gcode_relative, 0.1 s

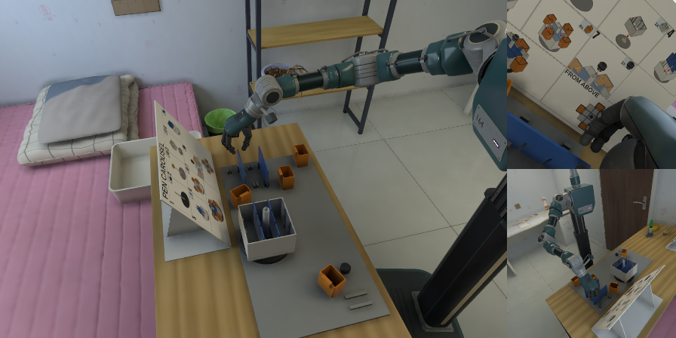R 676 -250 118, 1 0 -100, 97 25 1, 20, tips 15 29 124, 24 64 126, 6 65 125, -10 40 66, -21 39 60. Base. Camera 593 612 884, 3 -71 -71, -100 -2 -2

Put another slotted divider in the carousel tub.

G91 G1 X-0.1 Y-0.1 Z-5.4 A0.0 B0.0 C0.0 S11.6
M100 (thumb) 0.0 1.1 0.0
M100 (index) 0.0 -1.2 0.0
M100 (middle) 0.0 -1.2 0.0
